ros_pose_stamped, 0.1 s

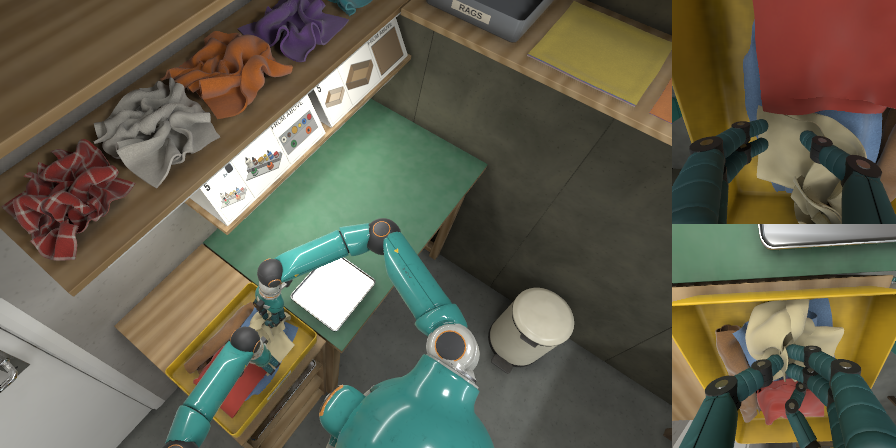R 498 -95 91, 0 21 -98, -100 0 0, 1, tips 0 -9 144, 12 10 146, -12 8 145. L 439 -4 43, -1 -10 -100, 100 -1 -1, 34, tips 0 26 146, 12 -25 147, -12 -25 147. Base. Camera 67 161 1422, 31 -41 -86, -79 -62 1
right_pose: {position: {x: 0.4976, y: -0.0952, z: 0.0908}, orientation: {x: -0.704, y: 0.702, z: 0.075, w: 0.077}}
right_gripper: {position: 0.0009}
right_thumb: {thumb_x: 0.0000, thumb_y: -0.0087, thumb_z: 0.1438}
right_index: {index_x: 0.0115, index_y: 0.0101, index_z: 0.1456}
right_middle: {middle_x: -0.0115, middle_y: 0.0084, middle_z: 0.1449}
left_pose: {position: {x: 0.4388, y: -0.0043, z: 0.0429}, orientation: {x: 0.709, y: 0.704, z: -0.038, w: 0.033}}
left_gripper: {position: 0.0340}
left_thumb: {thumb_x: 0.0000, thumb_y: 0.0262, thumb_z: 0.1457}
left_index: {index_x: 0.0115, index_y: -0.0251, index_z: 0.1468}
left_middle: {middle_x: -0.0115, middle_y: -0.0248, middle_z: 0.1469}
base: {forward: 0.0000, left: 0.0000, turn_left: 0.000}

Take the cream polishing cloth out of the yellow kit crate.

right_pose: {position: {x: 0.4977, y: -0.0952, z: 0.0909}, orientation: {x: -0.704, y: 0.703, z: 0.075, w: 0.077}}
right_gripper: {position: 0.0000}
right_thumb: {thumb_x: 0.0000, thumb_y: 0.0042, thumb_z: 0.1376}
right_index: {index_x: 0.0115, index_y: -0.0007, index_z: 0.1414}
right_middle: {middle_x: -0.0115, middle_y: -0.0002, middle_z: 0.1410}
left_pose: {position: {x: 0.4383, y: -0.0055, z: 0.0374}, orientation: {x: 0.709, y: 0.704, z: -0.032, w: 0.025}}
left_gripper: {position: 0.0347}
left_thumb: {thumb_x: 0.0000, thumb_y: 0.0266, thumb_z: 0.1457}
left_index: {index_x: 0.0115, index_y: -0.0255, index_z: 0.1469}
left_middle: {middle_x: -0.0115, middle_y: -0.0252, middle_z: 0.1469}
base: {forward: 0.0000, left: -0.0001, turn_left: 0.000}
